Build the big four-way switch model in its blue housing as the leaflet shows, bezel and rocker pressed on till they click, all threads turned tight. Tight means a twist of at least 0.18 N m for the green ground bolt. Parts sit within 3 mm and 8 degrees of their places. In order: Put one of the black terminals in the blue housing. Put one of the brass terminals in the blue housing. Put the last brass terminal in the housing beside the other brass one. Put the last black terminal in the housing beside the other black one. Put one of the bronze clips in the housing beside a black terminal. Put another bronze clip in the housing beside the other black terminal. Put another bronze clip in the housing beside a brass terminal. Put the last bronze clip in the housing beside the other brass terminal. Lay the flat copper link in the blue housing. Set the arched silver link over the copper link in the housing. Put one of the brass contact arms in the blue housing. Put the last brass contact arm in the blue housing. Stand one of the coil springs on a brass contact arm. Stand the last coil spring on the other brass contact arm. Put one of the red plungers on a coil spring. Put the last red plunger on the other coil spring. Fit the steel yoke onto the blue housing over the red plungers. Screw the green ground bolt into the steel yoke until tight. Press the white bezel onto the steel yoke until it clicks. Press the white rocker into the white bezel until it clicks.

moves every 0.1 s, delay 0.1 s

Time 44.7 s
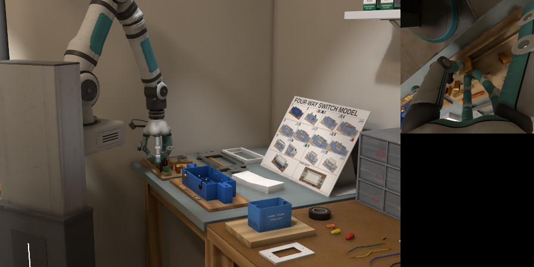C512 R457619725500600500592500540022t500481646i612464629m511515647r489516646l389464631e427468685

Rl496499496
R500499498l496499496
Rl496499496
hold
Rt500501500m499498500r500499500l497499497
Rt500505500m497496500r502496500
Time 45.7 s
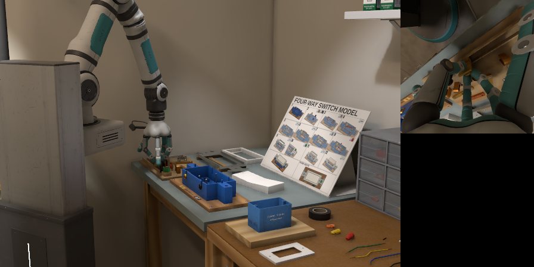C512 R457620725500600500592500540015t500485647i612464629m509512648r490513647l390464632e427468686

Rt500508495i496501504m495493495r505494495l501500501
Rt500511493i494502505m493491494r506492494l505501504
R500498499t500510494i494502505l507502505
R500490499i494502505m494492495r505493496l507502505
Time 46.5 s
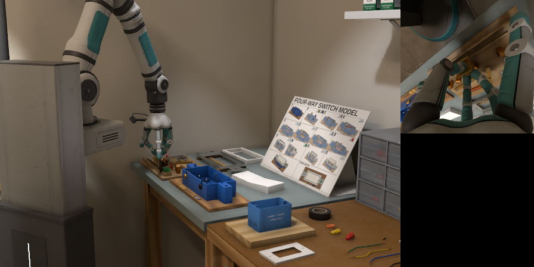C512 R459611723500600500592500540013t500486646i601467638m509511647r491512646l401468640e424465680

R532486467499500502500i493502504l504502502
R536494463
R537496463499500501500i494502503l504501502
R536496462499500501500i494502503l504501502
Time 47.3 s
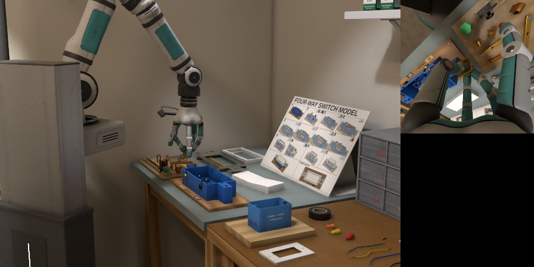C512 R488603694495600499592505540013t500486646i589471645m509511647r491512646l409470644e430463665

R536497463498500501500
R535497463498500501500
R532498466
R522504477
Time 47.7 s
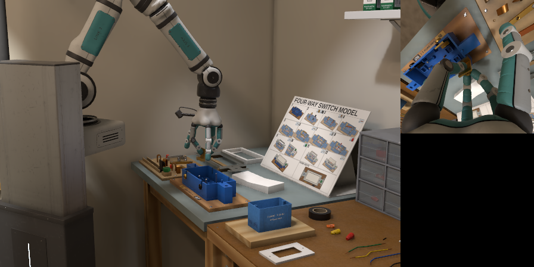C512 R503602678493600498591507540013t500486646i589471645m509511647r491512646l411471645e438465661

R511510488
R503508496
hold
hold
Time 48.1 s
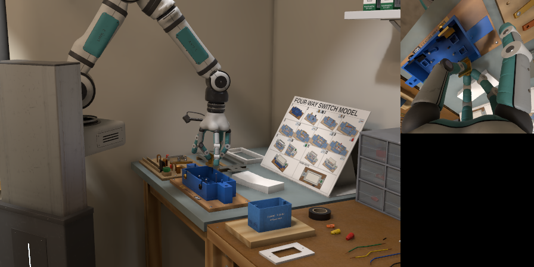C512 R508605673493600497591507540013t500486646i589471645m509511647r491512646l411471645e444468660

hold
hold
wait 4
R498500500501500499500
R497502500502500497500
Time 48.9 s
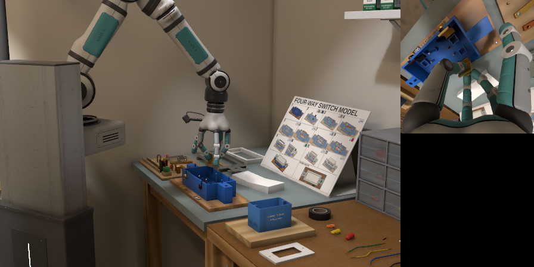C512 R507605673494600497591507540013t500486646i589471645m509511647r491512646l411471645e443468660

R498505500
R500509500
R501511500
R502510500
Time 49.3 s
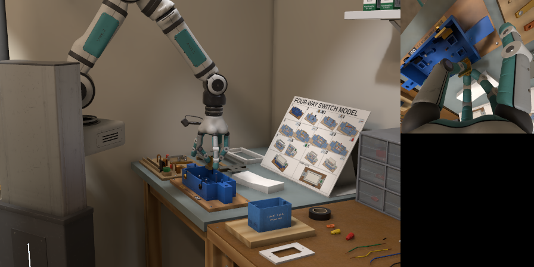C512 R507609673496600499592504540013t500486646i589471645m509511647r491512646l411471645e445469660

R501508500
R500508500
R500509500
R499510500
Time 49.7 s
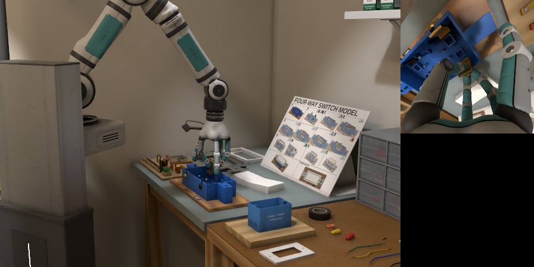C512 R508612674496600499592504540012t500485646i589471645m508511646r491512646l411471645e448470660

R498511500501499499500
R498513499501499498500
R500508499
hold
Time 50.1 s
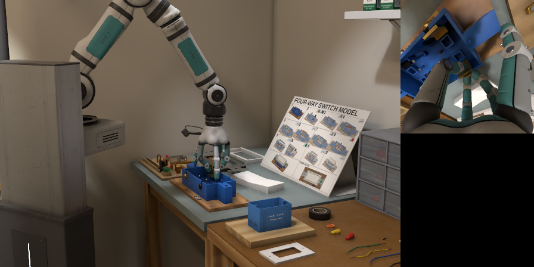C512 R508616674498600500591502541012t500486646i590472645m508511646r492512646l411471645e449472661

R499499499500500500500
hold
R499498499
R499492500t500509496m496491495
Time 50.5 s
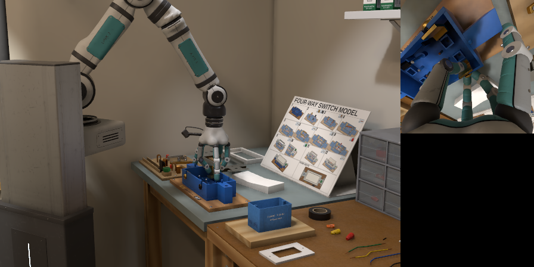C512 R508617674498600500591502540012t500486646i590472645m508511646r492512646l411471645e450472661

R499484500
R499479499
R499478499
R500480500
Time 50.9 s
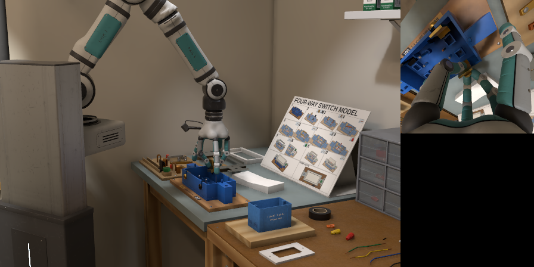C512 R508610674498600500591502541012t500485646i589471645m508511646r492512646l411471645e446469660

R500482500
R500489500
R499496499
hold
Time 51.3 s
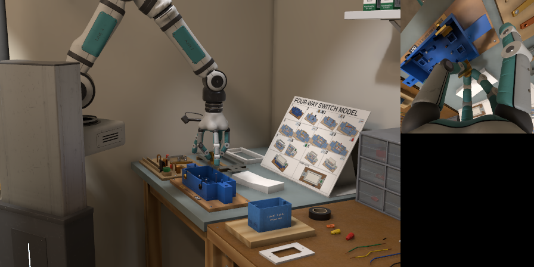C512 R508604674498600500591502541012t500485646i589471645m508511646r492512646l411471645e442467659

hold
R499501499503501508500
R499504498507502516500
R501506497508502517500
R501506498507501515500r503493496
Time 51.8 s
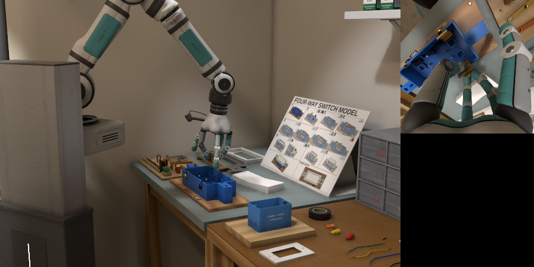C512 R507605673483598506591513539012t500485646i589471645m508511646r492512646l411471645e447469658

R500503499504500509500
hold
R498499499
hold
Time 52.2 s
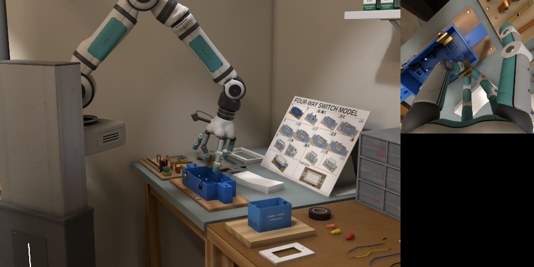C512 R507607673473596511589521540012t500485646i589471645m508511646r492511646l411471645e454474657

hold
hold
R500505500500501500500
R501510501500502501500
R502511501
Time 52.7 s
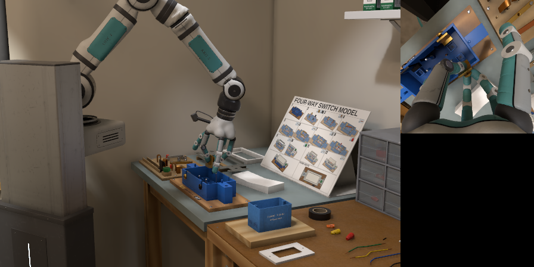C512 R507608673473596511590521539012t500485646i589471645m508511646r492511646l411471645e454474657

R502510501500501499500t500510494m496492495
R501508500
R499507500501500499500
R499507499501500499500
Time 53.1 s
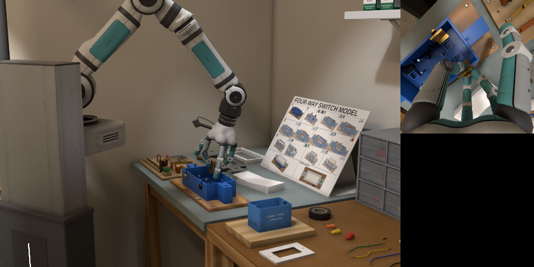C512 R509613674473596511590521538012t500485646i589471645m508511646r492511646l411471645e457477658

R499506499500500498500
hold
hold
hold
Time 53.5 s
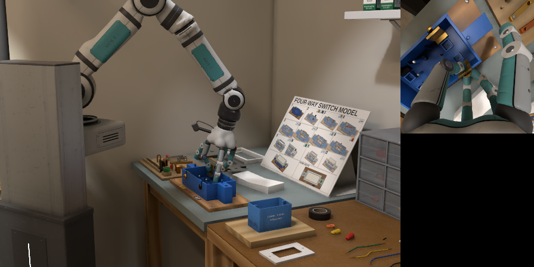C512 R508615674475596512590519538012t500485646i589471645m508510646r492511646l411471645e458478658

R499501500
R499504500
R499505500
R499505499501500499500
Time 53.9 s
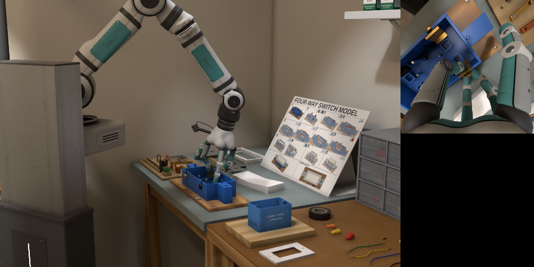C512 R508616674475596512590519538012t500485646i589471645m508510646r492511646l411471645e459478658

R499505499
R499504499
hold
hold
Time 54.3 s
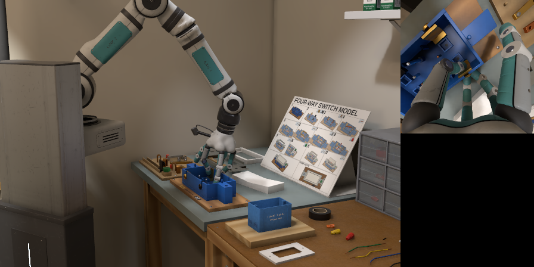C512 R508619674475596513591518538012t500485646i589471645m508510646r492511646l411471645e460479658

Rt500511494m497492496r502493497
hold
Rt500496499m502502500r498502500
hold
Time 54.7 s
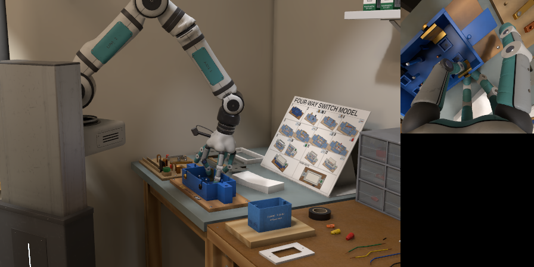C512 R508619674476596513591518538012t500485646i589471645m509510646r491511646l411471645e460479658

Rt500496500m502503500r499503500
Rt500495500r499503500
Rt500494501m502503500r499503500
Rt500496501r498502500
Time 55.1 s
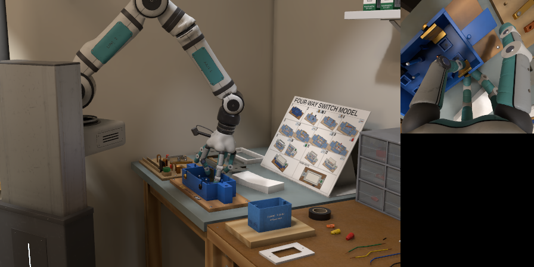C512 R508619674476596513591518538019t500480646i589471645m510513646r490514646l411471645e460479658

R499500500m501503500r498503500
Rm502503500r498503500
Rm501503501r498502501
hold
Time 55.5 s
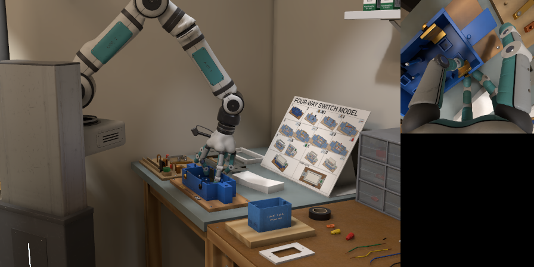C512 R508619674476596513591518538026t500476647i589471645m512516646r488517646l411471645e460479658

Rt500499500
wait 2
R499498500t500504500i524492484m499499500r501499500l476492484
R499495500t500504499i523493485m498497499r502497499l477492485
R499489499t500501500i520494486m499499500r501499500l480493486
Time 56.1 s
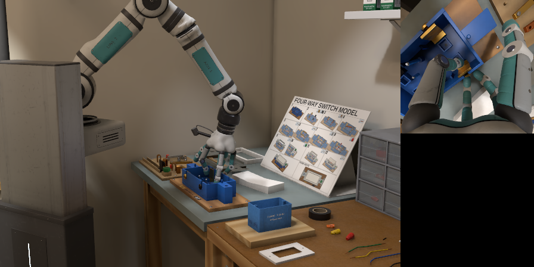C512 R508619674476596513591518538028t500477647i600467639m512517647r487518647l406470643e460479658

R498481499t500501500m499499500
R491471503499500499500m501500500l486495490
R482468512498500498500l493498494
R471478523497499496500t500501500
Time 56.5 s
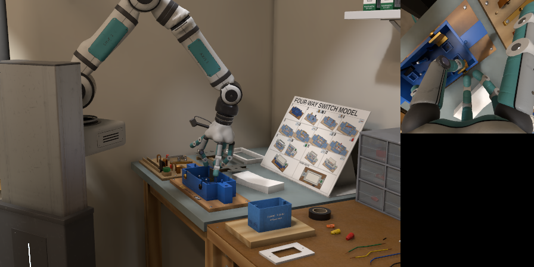C512 R506609675477596513591517538025t500479647i612464631m512516647r488517647l389464631e455475657

R463491531497499495500l498500498
R460498533497499494500
R460499533497499494500
R460499532498499494500l498499498
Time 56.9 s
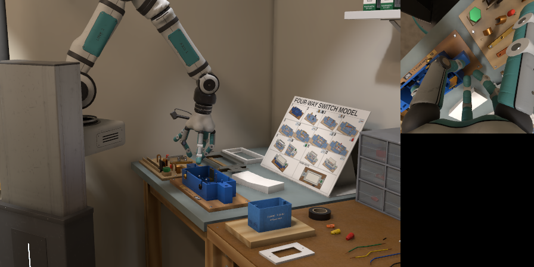C512 R491606688485599507592511539025t500480647i612464631m512516647r488517647l389464631e440467662

R460499532498499494500l497499497
R460499532497499494500
R461500532497499494500l499499498
R462502531498500495500l498499498
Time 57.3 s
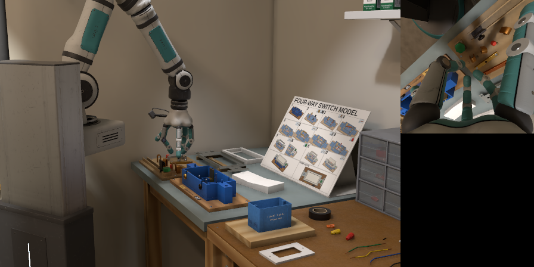C512 R474606703495600502592504540025t500480647i612464631m512516647r488517647l388464630e428462667

R466505528499500496500
R479511517l498500498
R493516505500500499500l499500499
R500512499
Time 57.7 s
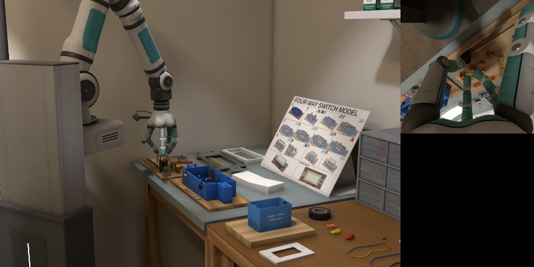C512 R462610713500600500592500540025t500480647i612464630m512516647r488517647l388463629e422462672

hold
hold
hold
hold
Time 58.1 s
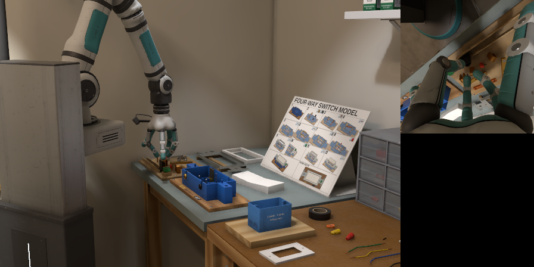C512 R462612712500600500592500540025t500480647i612464630m512516647r488517647l387463629e424463674

hold
R501499499
hold
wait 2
R500506499
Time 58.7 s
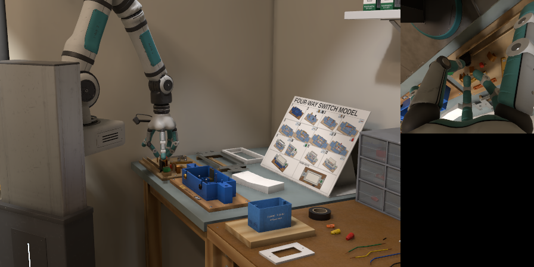C512 R463612712500600500592500540025t500480647i612464630m512516647r488517647l387463629e424463674

R500512500500499501500
R501514500
R500514499
R500512498
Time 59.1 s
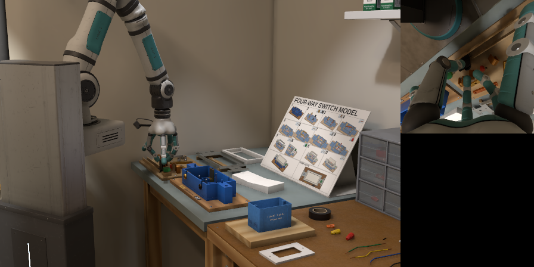C512 R463617713499600500591501540025t500480647i612464630m512516647r488517647l387463629e429465678

R500509499
R500505499
hold
hold
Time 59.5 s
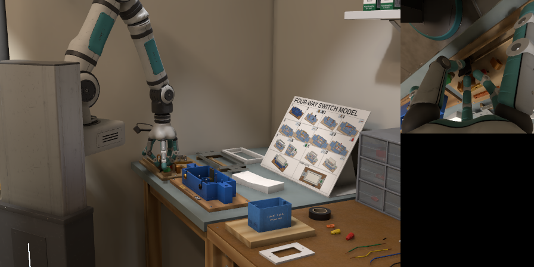C512 R463620713499600500591501540025t500480647i612464630m512516647r488517647l387463629e431467680

hold
Rt500503500m498498500r502497500
Rt500505500m497496500r503496500
Rt500505500m497496500r503496500
Rt500505500m497496500r503496500
Rt500505500m496496500r503496500
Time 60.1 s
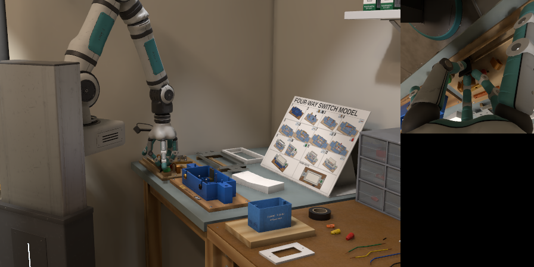C512 R463620713499600500591500540017t500484647i612464630m510513647r490514647l387463629e431467680

Rt500502499m498499499r502498499
Rt500505496i499500500m496495496r504495496l503501502
Rt500509494i496501503m495492494r506492494l506502505
R500494499t500511493i494502505m494492494r506492494l506502505
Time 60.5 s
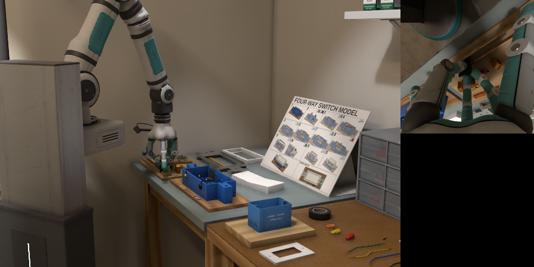C512 R463620713499600500591500540014t500485647i610465632m509512647r491512647l389464631e430467680

R500484499i494502505l506502505
R502472496t500510494i496501503l506502505
R506460490l506502505
R515462480i498500501l506502504
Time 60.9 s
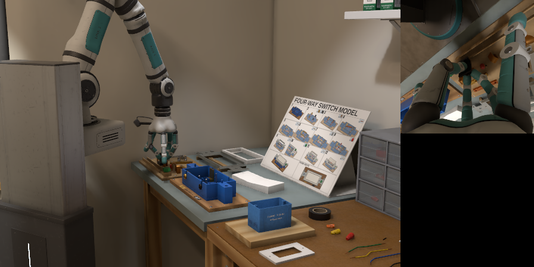C512 R464612712500600500592500540013t500486646i601467639m509512646r491512646l396466636e426464675

R526477468l506502504
R534490460499500501500l507502504
R536496458l507502504
R536498457499500501500l507502504
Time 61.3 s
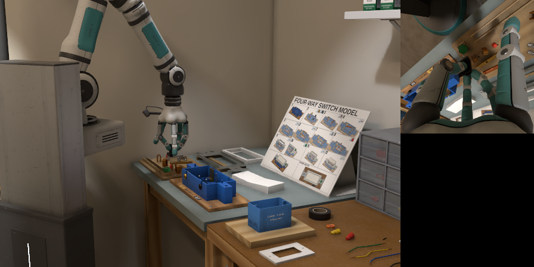C512 R475603698499600500591501540013t500486646i596468642m509512646r491512646l403469641e422460664

R535499457
R535499457l504501502
R536498457499500500500
R536498457498500501500
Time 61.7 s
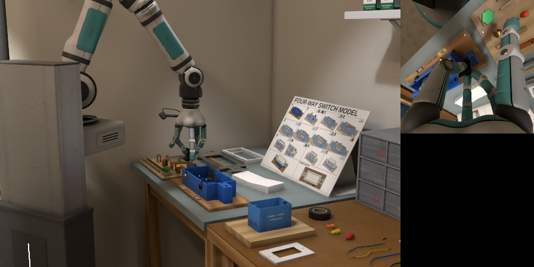C512 R490602680498600500591502540013t500486646i596469643m509512646r491512646l409470645e428461660

R535499457
R535499458
R536498458499501500500
R535499458
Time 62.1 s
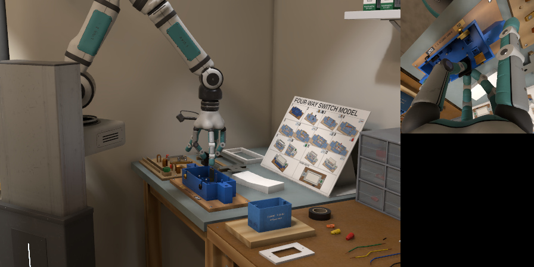C512 R508601659496600499592504540013t500486646i596469643m509512646r491512646l410471645e440465654

R534499458499500501500
R527502466
R516509480
R507510491
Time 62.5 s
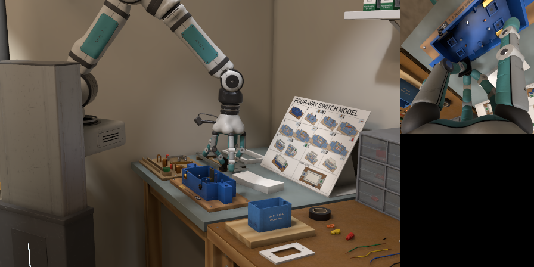C512 R519602646495600499592505540013t500486646i596469643m509512646r491512646l410471645e447469649

R502505497
hold
hold
hold
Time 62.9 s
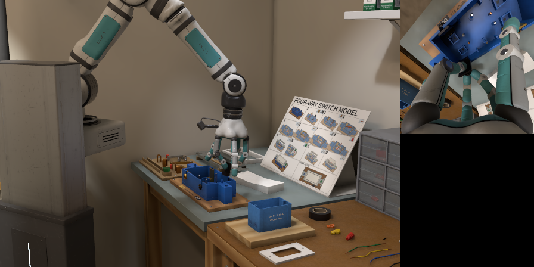C512 R520605644495600498592505540013t500486646i596469643m509512646r491512646l410471645e450471648

hold
R498499501
hold
hold
hold
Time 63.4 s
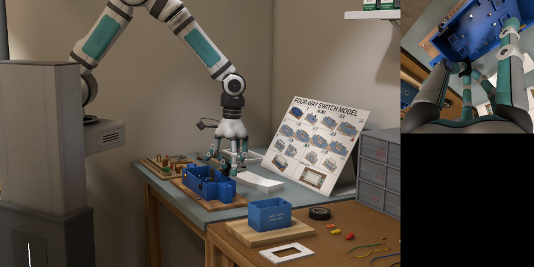C512 R520605645495600498592505540013t500486646i596469643m509512646r491512646l410471645e450471648

R498500501500500498500
R498503501500500497500
R499506500
R500509500
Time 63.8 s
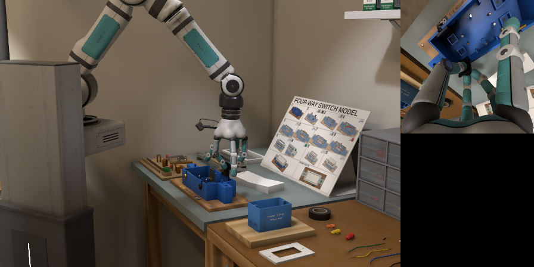C512 R520605645497600498592503540013t500486646i596469643m509512646r491512646l410471645e449471648

R501510501501500499500t500509495m496492495r505492495l501501500
R502510501
R500509500500500499500
R500508500500500498500
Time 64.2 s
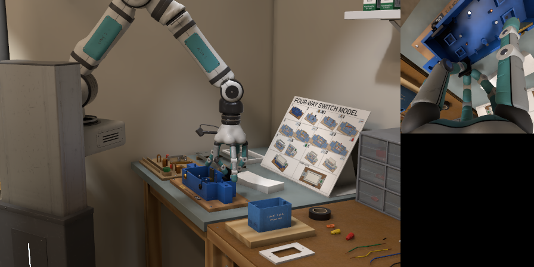C512 R520610645498600499592502540013t500486646i596469643m509511646r491512646l411471645e452473648

R499509501
R499510500501500499500
R499509500501499499500
R498508499
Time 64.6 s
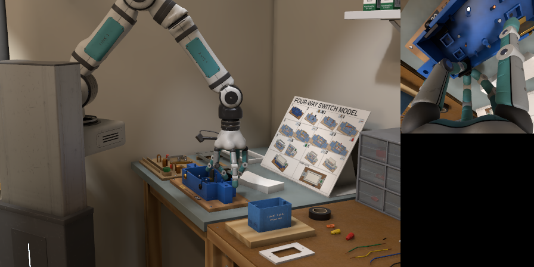C512 R521614645500600500592500540013t500485646i596469643m509511646r491512646l411472645e454474648

R498504500500500499500
hold
R499499500
Rt500510495m495493496
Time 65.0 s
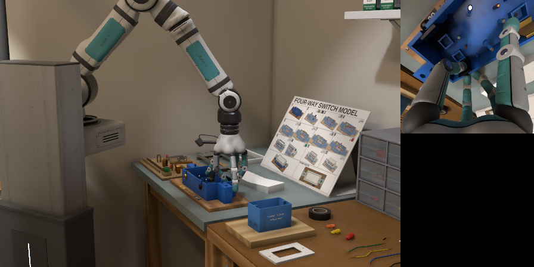C512 R520617645501600500591499541013t500485646i596469643m509511646r491512646l411472645e455475648

Rt500507496i503499498m496495497r504494496
Rt500503499i501500499m499498499r501498499
R499498500t500499500i501500500m501500500r500501500
Rr500501500
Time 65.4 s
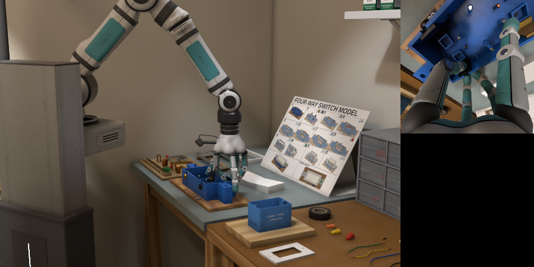C512 R520617645501600500591499541014t500485647i595469643m510512646r491512646l411472645e455475648

R499496500m501501500r499501500
R499488501t500499499
R497480504500499500500t500498500i502499499m501502500r498502500l497499499
R487480518500492499500t500498500
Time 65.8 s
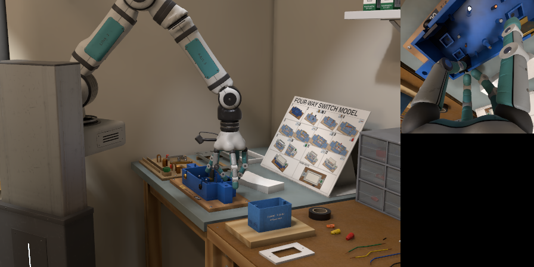C512 R520613646501600500591499541017t500483646i596469642m511512646r490513646l411472645e454474648

R477485533500483499500i507498495m501502500r499502500l489496494
R472491543500470498500t500499500i510497493m500502500l487495492
R470497546499458497500t500499500i508498494m500502500l487495492
R469500546498453496500i510497491l488496491
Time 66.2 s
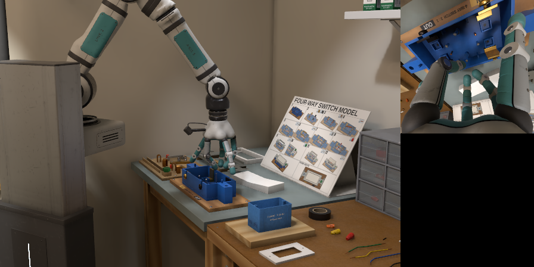C512 R511608660504600500572497569021t500482646i603466638m511514646r489515646l400468639e445468653

R469500546498453496500i507498494l491497492
R469499546498453497500i507498494l495499496
R470499546497452497500
R470499545496452496500
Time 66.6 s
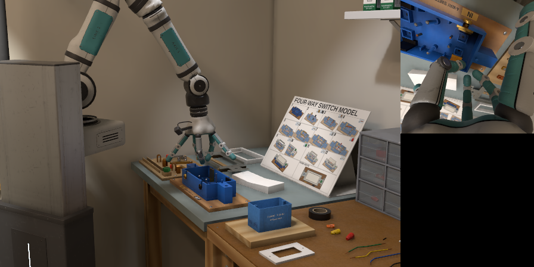C512 R498608681509600500509499600022t500481646i612464630m511515646r489515646l392465634e436464660

R470500545496453496500l496498496
R470500546495453496500
R470500546495453496500
R470499546494454496500
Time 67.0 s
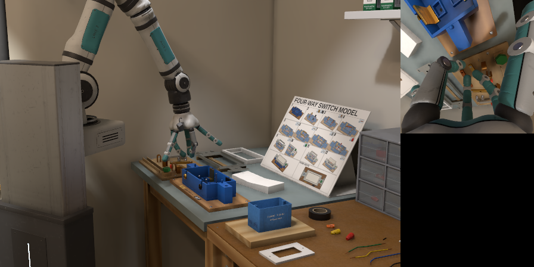C512 R485608701515599501441508580022t500481646i613464629m511515646r489515646l389464631e428462667

R470499545493455496500
R470500546494460497500
R470500546495469498500
R471500545497483499500
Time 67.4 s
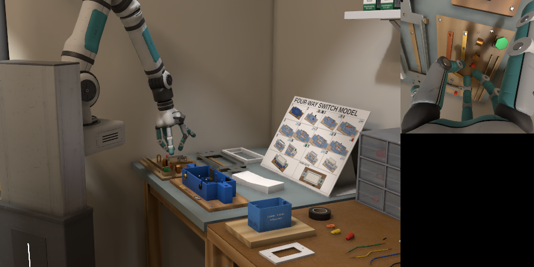C512 R472608721520598502406519528022t500481646i613464629m511515646r489515646l389464631e423463675

R471499545500494500500
R471500545
R473502541
R483510526
